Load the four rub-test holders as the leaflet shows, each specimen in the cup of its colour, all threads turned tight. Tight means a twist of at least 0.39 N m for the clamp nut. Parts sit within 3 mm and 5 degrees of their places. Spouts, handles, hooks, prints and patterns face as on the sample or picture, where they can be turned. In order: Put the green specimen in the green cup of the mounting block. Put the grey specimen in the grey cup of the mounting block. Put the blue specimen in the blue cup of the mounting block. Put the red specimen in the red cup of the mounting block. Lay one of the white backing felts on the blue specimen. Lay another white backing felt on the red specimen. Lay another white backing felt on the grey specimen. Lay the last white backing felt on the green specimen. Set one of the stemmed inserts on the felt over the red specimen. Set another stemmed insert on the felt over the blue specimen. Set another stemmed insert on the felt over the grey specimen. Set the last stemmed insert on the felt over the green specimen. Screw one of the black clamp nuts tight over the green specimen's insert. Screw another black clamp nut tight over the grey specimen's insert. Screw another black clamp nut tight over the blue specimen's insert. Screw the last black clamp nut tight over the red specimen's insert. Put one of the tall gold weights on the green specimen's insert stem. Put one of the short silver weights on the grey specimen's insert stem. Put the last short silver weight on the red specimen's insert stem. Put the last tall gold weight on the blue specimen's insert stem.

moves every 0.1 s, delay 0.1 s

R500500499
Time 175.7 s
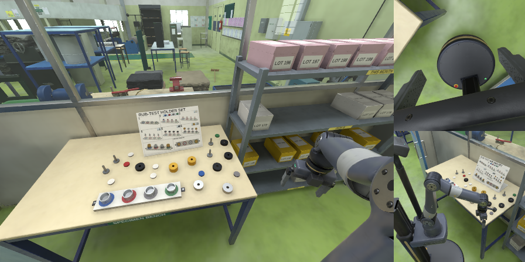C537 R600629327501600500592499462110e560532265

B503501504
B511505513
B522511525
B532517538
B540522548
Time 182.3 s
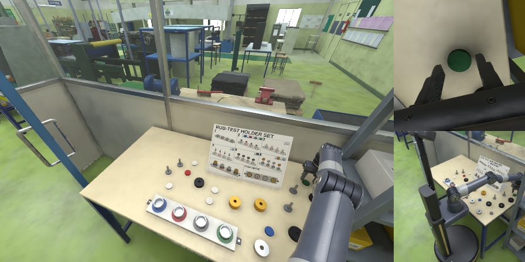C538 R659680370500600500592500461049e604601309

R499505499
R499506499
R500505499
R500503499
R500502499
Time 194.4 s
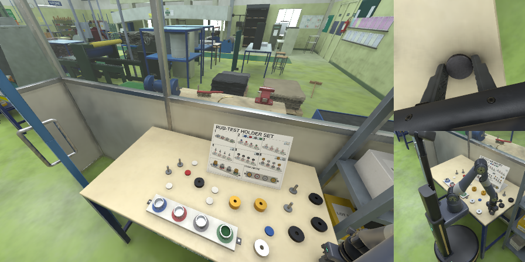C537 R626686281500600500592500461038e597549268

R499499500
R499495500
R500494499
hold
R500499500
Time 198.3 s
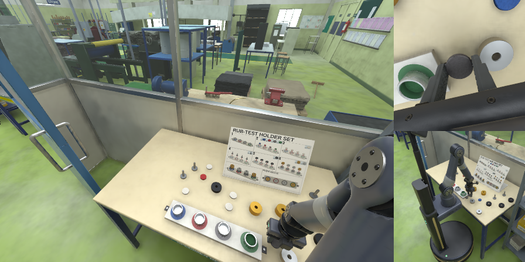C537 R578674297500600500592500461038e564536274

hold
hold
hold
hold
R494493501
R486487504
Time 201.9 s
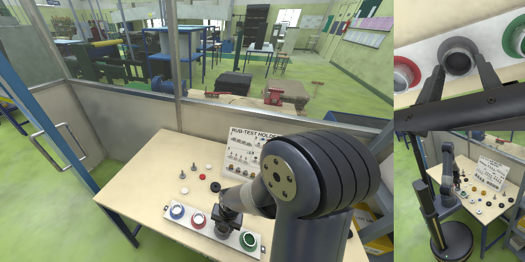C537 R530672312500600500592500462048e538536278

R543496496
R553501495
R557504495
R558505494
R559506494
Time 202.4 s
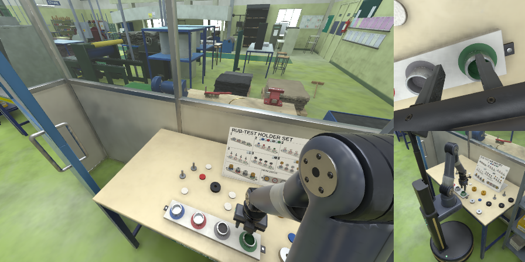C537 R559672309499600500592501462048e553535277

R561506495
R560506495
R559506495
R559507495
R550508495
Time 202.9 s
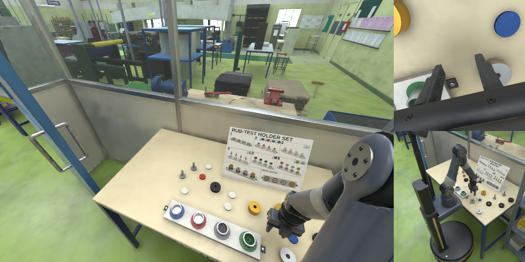C537 R591675305499600500592501462048e571539278

R539508496
R525508498
R513508499
R506505499
hold
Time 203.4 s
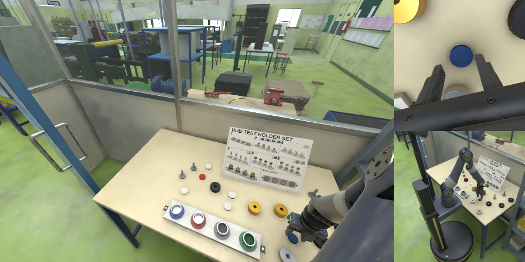C537 R603679304500600500592500462048e580544279

hold
hold
R500506500
R500512500
R500513500
R500511500
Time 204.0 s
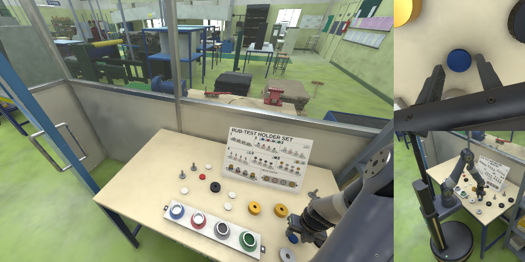C537 R604683304500600500592500462048e583546282

R500507500
R500504500
hold
hold
R500500499500500500488
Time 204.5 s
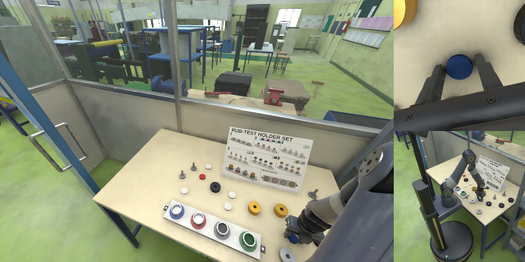C537 R604686304500600500592500462048e584548284

hold
hold
hold
hold
hold
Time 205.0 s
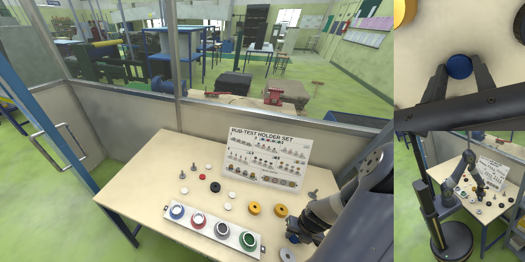C537 R604685304500600500592500462037e584548284

R499500499
R499497499
R500495500
R500495500
hold
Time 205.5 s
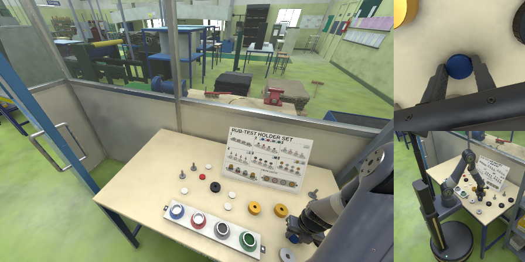C537 R604684304500600500592500462037e583547283

hold
hold
R500503499
R500506499500500500511
hold
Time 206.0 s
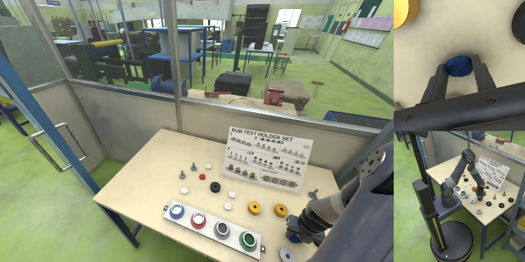C537 R604685304500600500592500462037e584548283

R500501500
hold
R500498500
R500493499
R500488499
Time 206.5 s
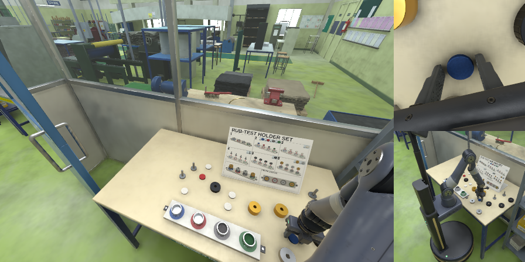C537 R604685304500600500592500462048e583547283

R500486499
R500487500500497500500
R500492500501478500500
R500497500501459501500
R500500499500450500500
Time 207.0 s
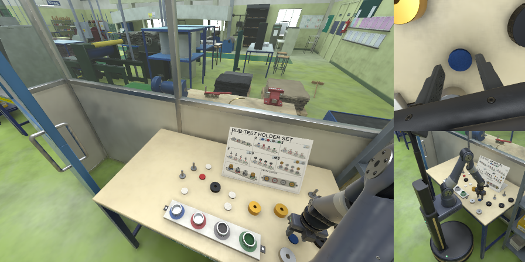C537 R604679304500600500599500484048e580544279

R500500499500452500500
R500500500500470500500
R500499500
R500499499500498500500
R500500499
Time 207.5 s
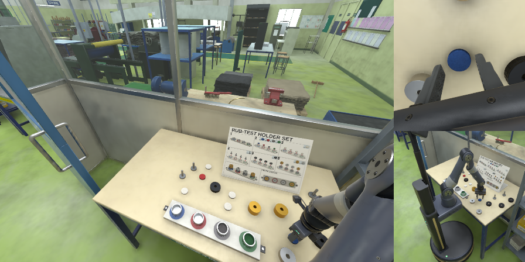C537 R604679304500600500592500538048e580544279

hold
R500501500
R500505499
R500511498
R500512499
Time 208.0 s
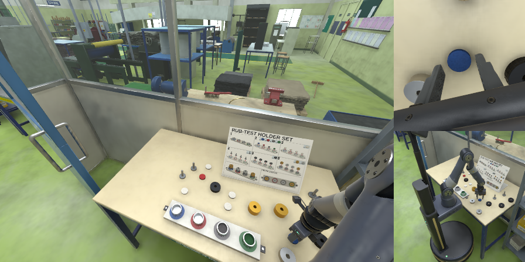C537 R604681304500600500592500539048e582545281

R500511499
R500508499
R500505499
hold
R500500500500500500487
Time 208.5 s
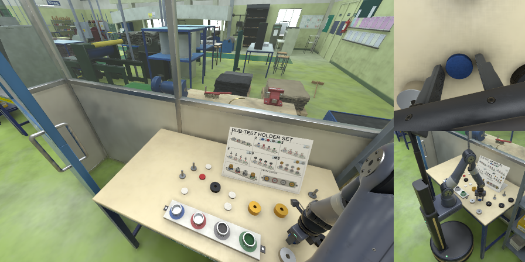C537 R604686304500600500592500539048e584548283

hold
hold
hold
hold
hold
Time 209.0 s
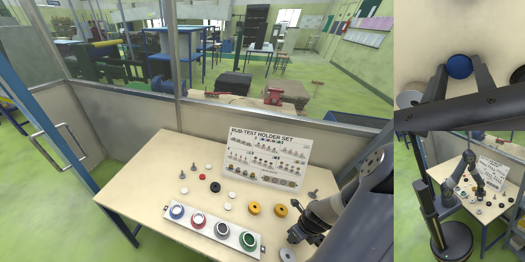C537 R604686304500600500592500539038e584548283

hold
R499497499
R499494499
R500495500
R500498500
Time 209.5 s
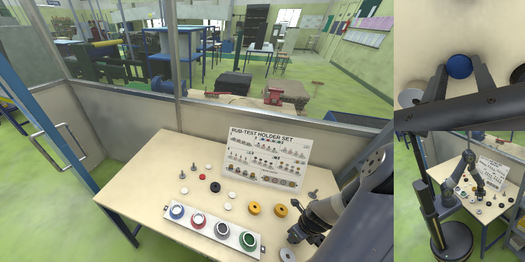C537 R604684304500600500592500539038e583547282

hold
hold
R497490500500502500500
R492480501500505500500
R477478505500507500500
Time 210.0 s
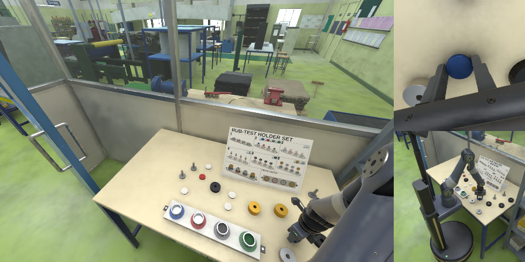C537 R601679304500600500594500534038e580544280

R462482509500508500500
R449488511500509500500
R443492512500510500500
R441494513500509500500
R440496513500509501500
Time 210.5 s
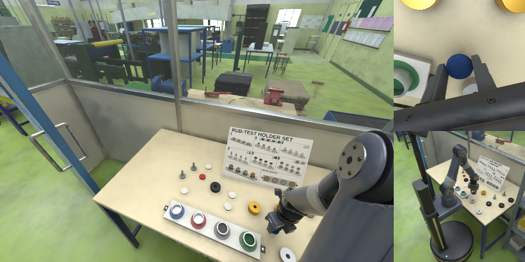C537 R572673312501600500598499517038e561538280

R440497513500509501500
R441497513500509501500
R440496514501510501500
R440496514501510501500
R441496513500509501500
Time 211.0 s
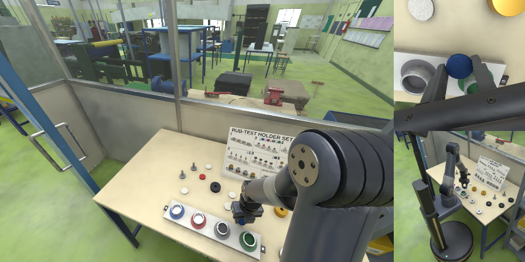C537 R543671319501600500600499501038e544537282

R441497513500509501500
R440497514500509501500
R441497514500509501500
R440496514500510501500
R441497514500509501500
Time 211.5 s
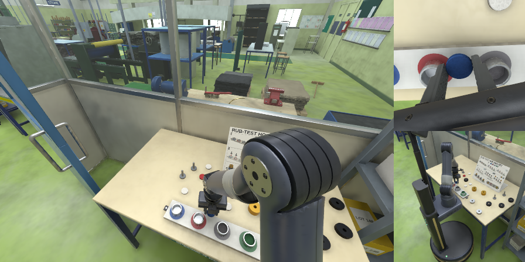C537 R507669328500600500598500482038e528540285

R440497514500509500500
R441498513500510500500
R449499511500509501500
R462501509500508501500
R475504506500507501500
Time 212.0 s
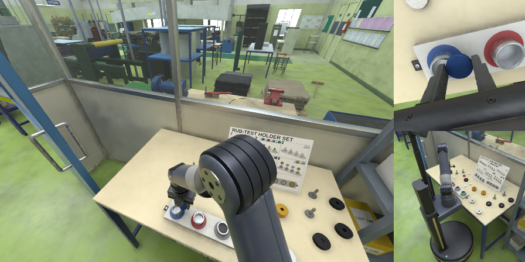C537 R482669334501600500594499467038e513547288

R487506503500506501500
R495504501
hold
hold
hold
hold
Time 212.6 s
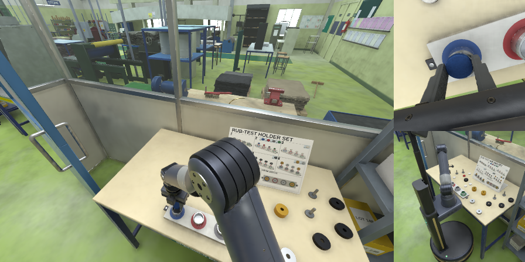C537 R478671335500600500592500462038e511550290

hold
R502499500
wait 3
R499503494
R499506490
R500506493
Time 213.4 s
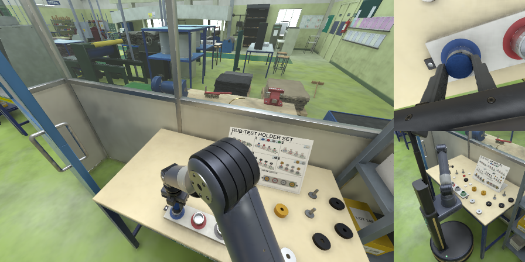C537 R478672333500600500592500462038e510550289

R500504498501500500511
R500502499
hold
hold
hold
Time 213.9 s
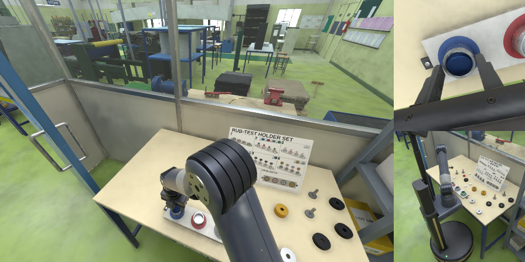C537 R477673333500600500592500462049e510550289

hold
hold
hold
hold
hold
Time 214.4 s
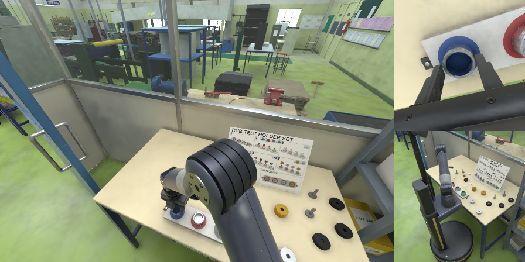C537 R477673333500600500592500462049e510550289

R504494505
R509489512
R515492523
R521499534
R527505541
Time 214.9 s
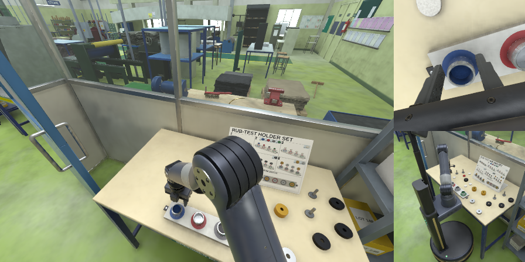C537 R484671343500600500592500462049e514551293

R529508544
R530509547
R530509547
R530509547
R529509545
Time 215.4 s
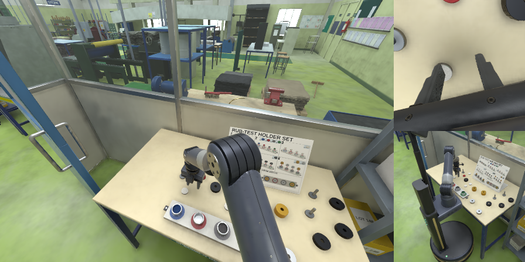C538 R500676368500600500592500462049e521561308

R525508538
R521506531
R514503521
R509502513
R504501506
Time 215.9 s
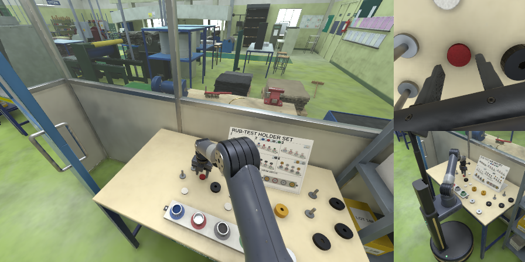C538 R510679383500600500592500462049e526571317

hold
hold
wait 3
R500498498
hold
R500499499
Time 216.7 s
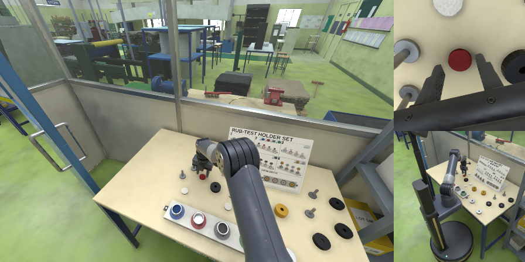C538 R510679383500600500592500462049e526571317

hold
R500499499
R500500499
R501504498
R501509498
R501511498
R501511499
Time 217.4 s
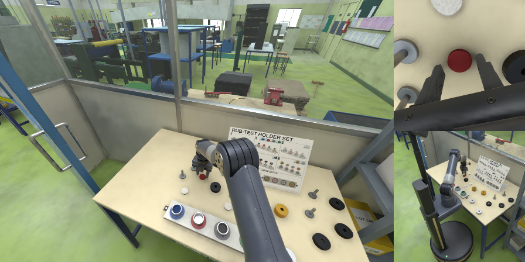C538 R510682383500600500592500462049e526573318

R501508499
R500504499
hold
hold
hold
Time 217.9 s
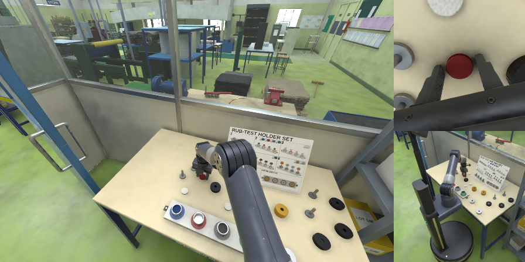C538 R510685383500600500592500462049e526574319

R501499499500500500487
hold
hold
hold
hold
R500499499
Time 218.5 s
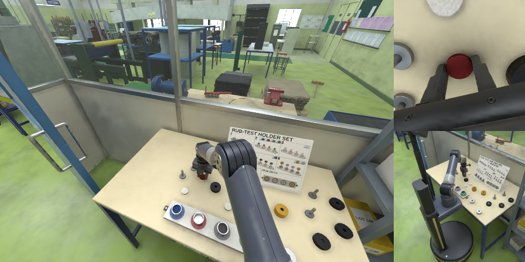C538 R510685383500600500592500462038e526574319

R500497499
R500494499
R501493499
hold
hold
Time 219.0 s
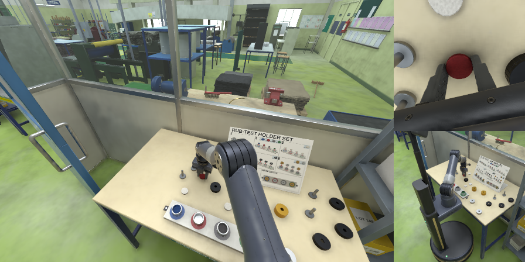C538 R510683383500600500592500462038e526573318

hold
R499494491
R498489481
R497487470
R497487460
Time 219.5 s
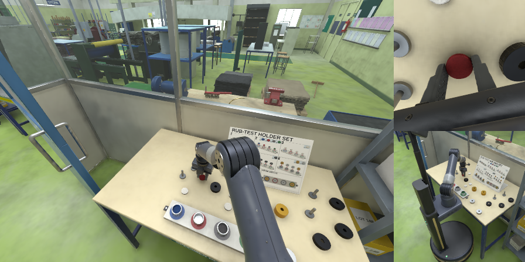C538 R509679373500600500592500462038e526566314

R496487452
R496486448
R495486445
R495486445
R495487444
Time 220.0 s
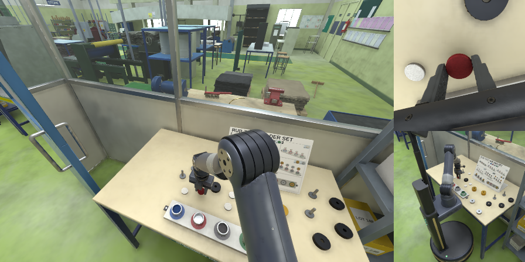C538 R506673348500600501592500462038e525550297

R496488446
R497491455
R497494463
R498500476
R500504486
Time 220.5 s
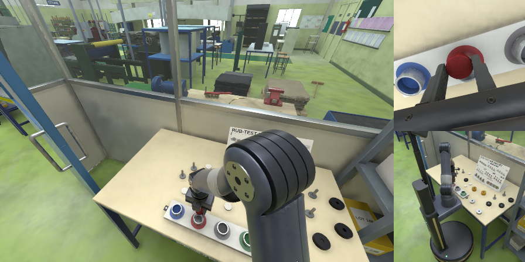C537 R503670326500600501592500462037e524541284

hold
hold
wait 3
R501500500
hold
hold
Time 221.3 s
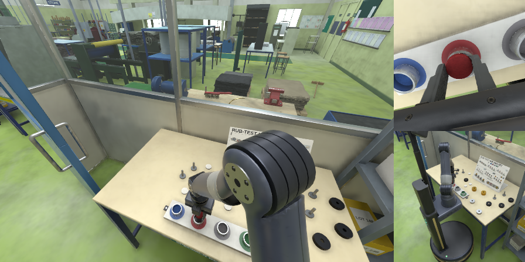C537 R503671325500600500592500462037e524541284

hold
R499503495
R498506491
R499506493
R501505497500500500511
R501503499
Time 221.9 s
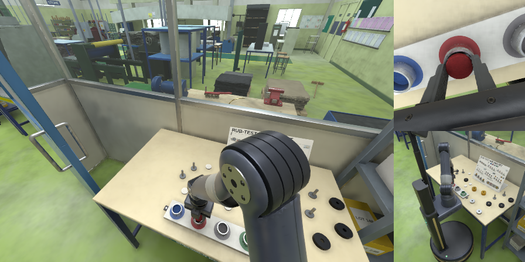C537 R503673322500600500592500462037e522542285

hold
hold
hold
hold
hold
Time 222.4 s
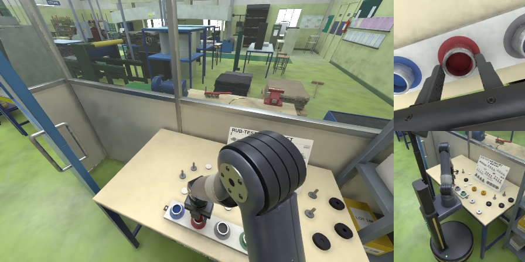C537 R503674322500600500592500462048e522542285

hold
hold
R501499500
R502494506500497500500
R504489516500493500500
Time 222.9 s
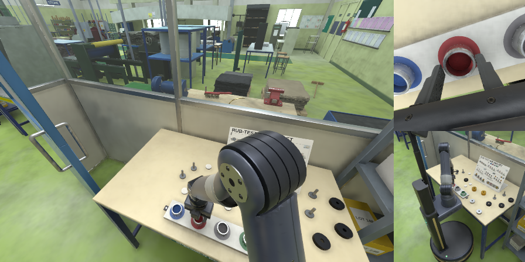C537 R503673323500600500593500462048e523542285

R507492530500489501500
R510498543500487501500
R512504553500486500500
R513507558500485500500
R513508561500485500500
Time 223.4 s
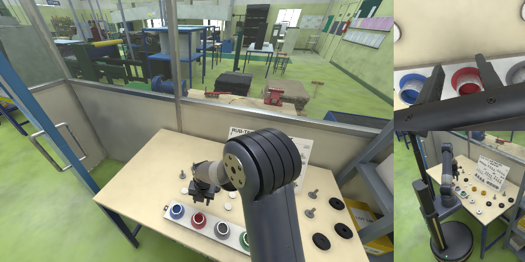C537 R508672344500600500599500484048e526549297

R514508561501485500500
R514508560501485500500
R513508560501486500500
R512508561501486500500
R512508558501485500500
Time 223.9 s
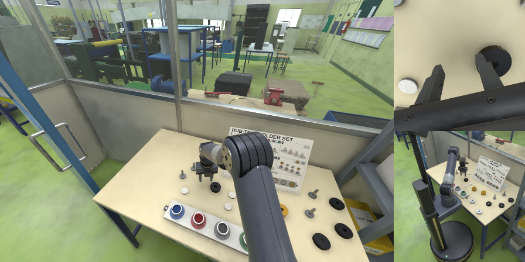C538 R515676378500600499599500512048e530568315

R511507550501485500500
R509504539501486500500
R506502528501489500500
R503502518501492500500
R502500508
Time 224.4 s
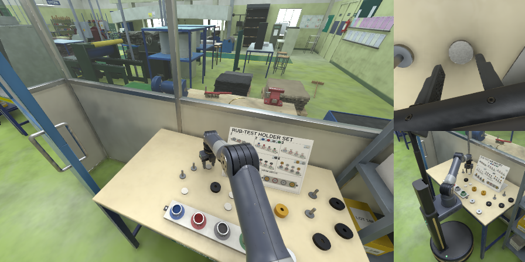C538 R521680401500600500593500537048e532586325

R501499501
hold
R500499499
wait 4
R500498499
hold
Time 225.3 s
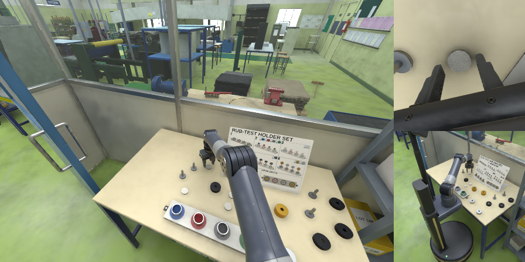C538 R521680402500600500593500538048e532586326

hold
hold
R501504498
R501509498
R501511498
R501509499
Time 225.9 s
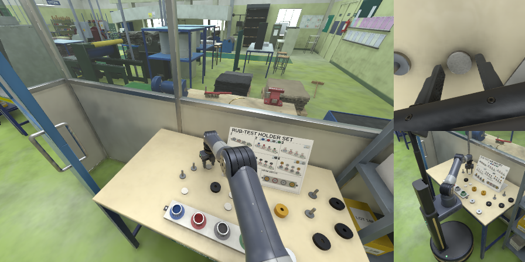C538 R521683402500600500593500538048e532588326

R501506499
R500503499
hold
hold
R501499499500499500487
